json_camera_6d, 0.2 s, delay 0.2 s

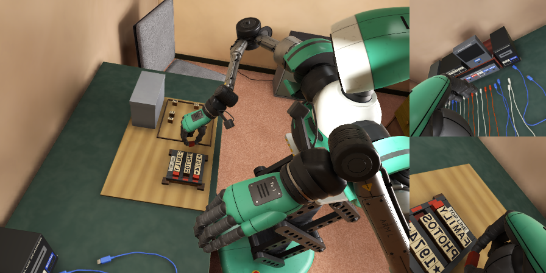R -49 21 1069, -12 66 74, -96 12 -26, 8, tips 15 29 124, 16 60 125, 6 44 70, -10 40 61, -21 40 55. L 51 142 492, -12 66 74, 98 -6 21, 96, tips 15 12 123, 21 -106 124, 4 -106 125, -13 -107 122, -28 -104 102. Base. Camera 902, 12 -66 -74
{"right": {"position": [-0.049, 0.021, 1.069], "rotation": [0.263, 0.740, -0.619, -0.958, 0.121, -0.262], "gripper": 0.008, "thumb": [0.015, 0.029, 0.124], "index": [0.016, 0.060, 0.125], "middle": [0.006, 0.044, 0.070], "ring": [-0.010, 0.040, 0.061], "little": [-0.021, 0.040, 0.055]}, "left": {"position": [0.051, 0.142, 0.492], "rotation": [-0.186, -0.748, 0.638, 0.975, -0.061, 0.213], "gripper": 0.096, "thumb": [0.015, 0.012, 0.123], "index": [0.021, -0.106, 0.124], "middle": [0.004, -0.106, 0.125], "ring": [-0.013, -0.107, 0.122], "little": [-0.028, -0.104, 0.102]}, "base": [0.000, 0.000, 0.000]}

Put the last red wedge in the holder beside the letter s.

{"right": {"position": [-0.059, 0.097, 1.002], "rotation": [-0.063, 0.741, -0.669, -0.990, -0.131, -0.051], "gripper": 0.000, "thumb": [0.016, 0.040, 0.122], "index": [0.018, 0.049, 0.122], "middle": [0.006, 0.044, 0.065], "ring": [-0.010, 0.040, 0.058], "little": [-0.021, 0.040, 0.052]}, "left": {"position": [0.051, 0.143, 0.492], "rotation": [-0.186, -0.748, 0.637, 0.975, -0.061, 0.212], "gripper": 0.096, "thumb": [0.015, 0.012, 0.123], "index": [0.021, -0.106, 0.124], "middle": [0.004, -0.106, 0.125], "ring": [-0.013, -0.107, 0.122], "little": [-0.028, -0.104, 0.102]}, "base": [0.000, 0.000, 0.000]}
